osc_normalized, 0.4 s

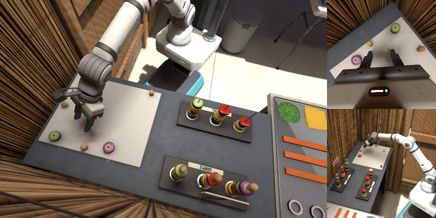R 824 80 93, 52 -9 -85, -16 -99 1, 52. Camera 857 415 665, -39 -22 -89, -60 80 6

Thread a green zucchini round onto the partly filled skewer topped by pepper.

[0.401, -0.359, -0.133, 0.009, 0.004, -0.114, 0.05]
